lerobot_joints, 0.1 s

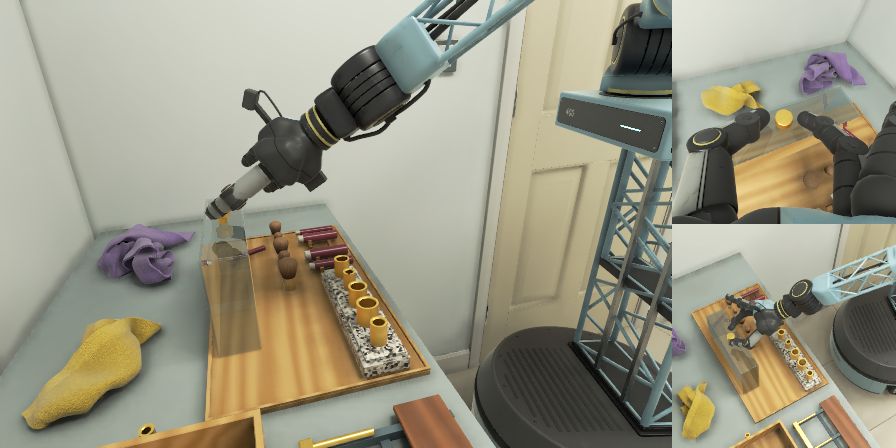R joints -65 62 -54 101 159 8 -11, 881 290 209, 81 -11 -58, -14 -99 0, 35, tips 0 -30 176, 30 125 157, 0 28 178, -30 125 157. Torso joints 574. Base. Camera 697 876 417, 2 -92 -40, -100 -1 -4
{"j1.pos": -65.4, "j2.pos": 61.9, "j3.pos": -54.3, "j4.pos": 100.9, "j5.pos": 158.8, "j6.pos": 7.7, "j7.pos": -11.1, "grip.pos": 23, "thumb_x.pos": 0.0, "thumb_y.pos": -30.5, "thumb_z.pos": 175.7, "index_x.pos": 30.3, "index_y.pos": 124.9, "index_z.pos": 156.9, "middle_x.pos": 0.0, "middle_y.pos": 27.7, "middle_z.pos": 178.1, "ring_x.pos": -30.3, "ring_y.pos": 124.9, "ring_z.pos": 156.9, "t1.pos": 573.8, "forward.pos": 0.0, "left.pos": 0.0, "turn_left.pos": 0.0}

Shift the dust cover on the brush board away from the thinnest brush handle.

{"j1.pos": -65.4, "j2.pos": 63.5, "j3.pos": -55.0, "j4.pos": 100.4, "j5.pos": 155.2, "j6.pos": 8.5, "j7.pos": -6.2, "grip.pos": 23, "thumb_x.pos": 0.0, "thumb_y.pos": -30.3, "thumb_z.pos": 175.8, "index_x.pos": 30.3, "index_y.pos": 125.7, "index_z.pos": 156.8, "middle_x.pos": 0.0, "middle_y.pos": 28.1, "middle_z.pos": 178.2, "ring_x.pos": -30.3, "ring_y.pos": 125.7, "ring_z.pos": 156.8, "t1.pos": 573.7, "forward.pos": -0.2, "left.pos": 0.0, "turn_left.pos": 0.0}
